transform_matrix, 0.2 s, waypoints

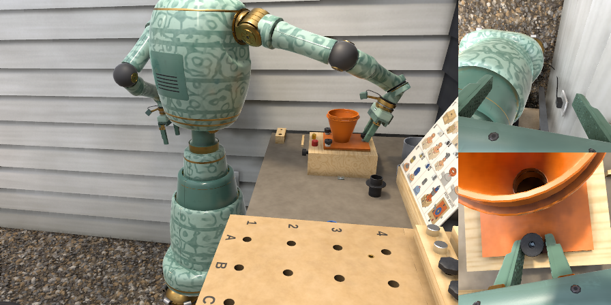R 307 -559 839, -26 34 -91, 79 62 1, 30. L 44 266 728, 6 -10 -99, 91 40 2, 110. Base. Camera -1068 -1157 1395, 67 63 -39, 68 -74 -4
right matrix: -0.562 0.786 -0.256 0.307 0.711 0.618 0.337 -0.559 0.423 0.007 -0.906 0.839; gripper: 0.030
left matrix: -0.400 0.914 0.061 0.044 0.909 0.405 -0.100 0.266 -0.116 0.015 -0.993 0.728; gripper: 0.110
base: 0.000 0.000 0.000

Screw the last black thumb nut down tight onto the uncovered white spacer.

right matrix: -0.562 0.788 -0.251 0.298 0.710 0.615 0.342 -0.546 0.424 0.014 -0.905 0.839; gripper: 0.029
left matrix: -0.400 0.914 0.060 0.044 0.909 0.405 -0.101 0.266 -0.117 0.014 -0.993 0.728
base: 0.000 0.000 0.001
